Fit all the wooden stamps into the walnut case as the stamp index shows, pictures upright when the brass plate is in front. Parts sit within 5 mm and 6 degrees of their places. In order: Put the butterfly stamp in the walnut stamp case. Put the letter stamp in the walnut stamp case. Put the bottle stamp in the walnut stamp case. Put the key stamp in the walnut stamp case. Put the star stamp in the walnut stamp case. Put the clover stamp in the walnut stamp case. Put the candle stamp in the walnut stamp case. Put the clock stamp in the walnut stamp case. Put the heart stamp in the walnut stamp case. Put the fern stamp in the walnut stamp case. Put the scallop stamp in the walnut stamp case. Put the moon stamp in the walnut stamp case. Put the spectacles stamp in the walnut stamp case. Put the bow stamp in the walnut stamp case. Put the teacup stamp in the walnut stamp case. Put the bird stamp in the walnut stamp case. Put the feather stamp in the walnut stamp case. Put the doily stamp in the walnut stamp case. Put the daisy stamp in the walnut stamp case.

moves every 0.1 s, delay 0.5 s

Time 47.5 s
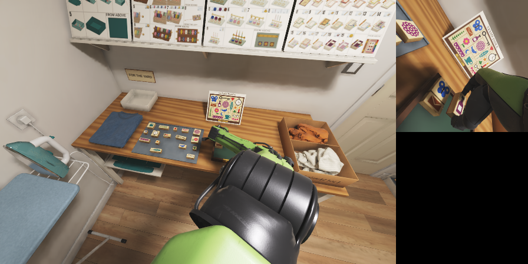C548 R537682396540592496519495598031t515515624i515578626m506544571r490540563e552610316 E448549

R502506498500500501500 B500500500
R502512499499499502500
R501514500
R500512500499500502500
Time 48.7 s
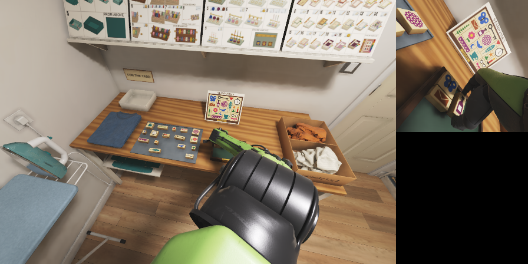C549 R538691395536593494519499598031t515515624i515578626m506544571r490540563e548613315 E448549

hold
hold
Rt499502500i500498500
Rt500501500i500499500
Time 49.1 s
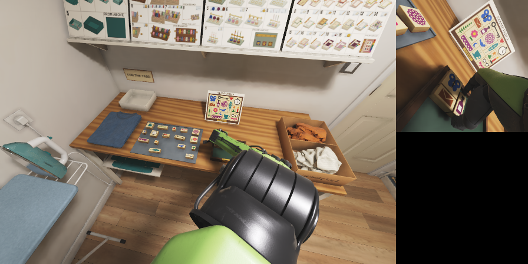C549 R538693396535593493519500598031t515515624i515578626m506544571r490540563e547614316 E448549

Rt500499500i500501500
Rt500498500i500502500
Rt500496500i500504500
hold
Rt500498500m500500501r500500501
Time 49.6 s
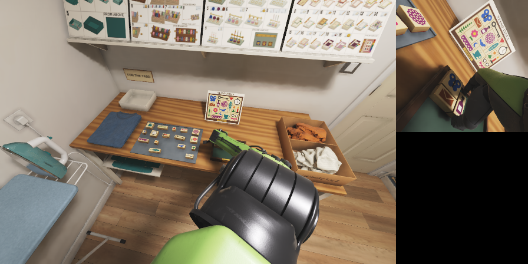C549 R538693396535593493519500598031t515515624i515579626m506544571r490540563e547614316 E448549

Rm500500502r500500502
R500498500i500499500
R499492500501500499500m500500502
R498485499502500499500r500500501
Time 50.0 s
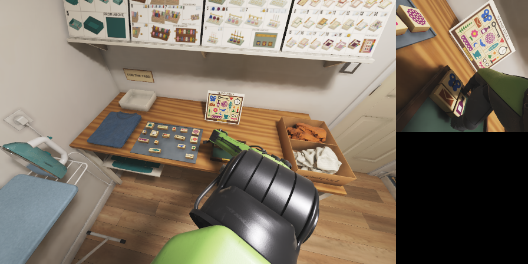C549 R538693396535593493519500598036t515512624i515582626m506544571r490540563e547614316 E448549

R493482497503502500500
R486484496504503503500
R478490495505505508500
R473496493505507511500
R471499492505507512500
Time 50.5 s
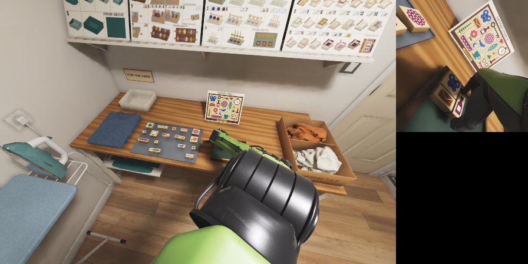C549 R538691396536593494519499598037t515511624i515582626m506544574r490540565e549612315 E448549

R471500493504506513500
R474501494503506511500
R478500495503506510500
R481500495502504509500
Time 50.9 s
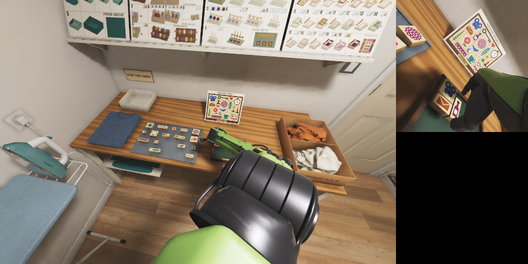C549 R530685394528596499525494597036t515511624i515582626m506544574r490540566e551612314 E448549

R486500496502503507500
R492500498
R497501499500501501500
hold
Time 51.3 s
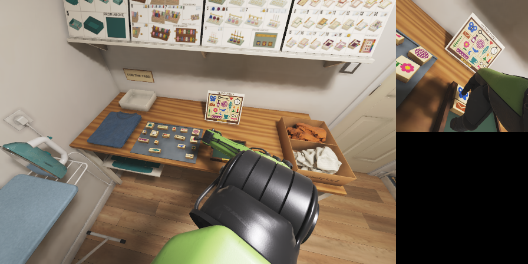C549 R517685391509600503536494593036t515511624i515582626m506544574r490540566e549615312 E448549

hold
B501500501
B508500503
B522500508
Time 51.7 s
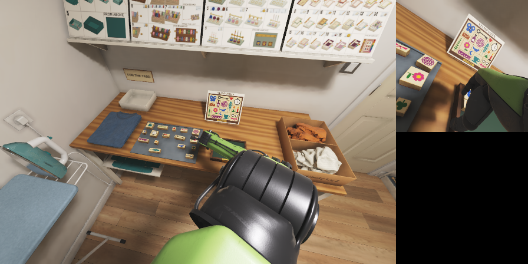C549 R513685390503600504539495592036t515511624i515582626m506544574r490540566e548616311 E448549

B537500513
B548501517
B555501520
B557501520
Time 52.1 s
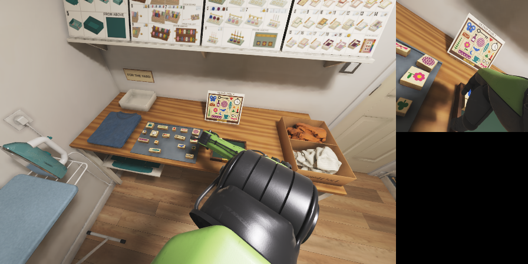C549 R513685390503600504540495592036t515511624i515582626m506544574r490540566e547616312 E448549

R500499499 B553501519
B545501517
R501499498 B533500512
R502499498 B518500506
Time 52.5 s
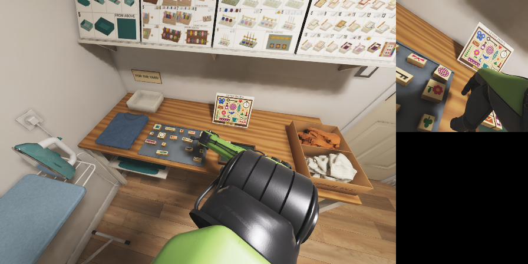C549 R513685390503600504540495592036t515511624i515582626m506544574r490540566e545616313 E448549

hold
hold
hold
hold
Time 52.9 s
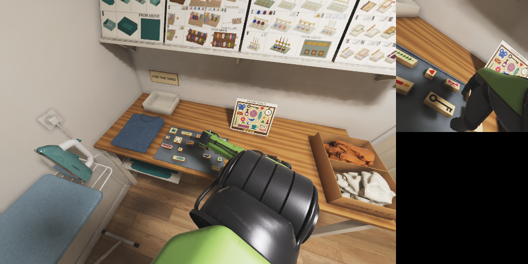C549 R513685390503600504540495592036t515511624i515582626m506544574r490540566e548616312 E448549

hold
hold
hold
hold
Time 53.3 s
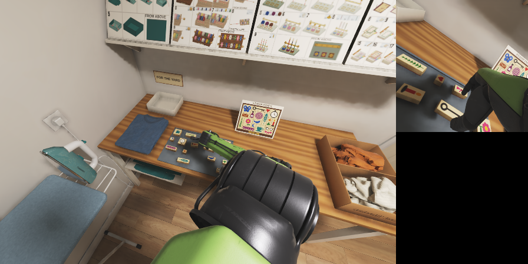C548 R513685390503600504540495592036t515511624i515582626m506544574r490540566e547616312 E448549

R501503500t500508500i500493499
R501507500499500500500t500512500i500489499
R501509500t500501500i500499500
R501508500499499501500t500501500i500498500m500500499r500500499
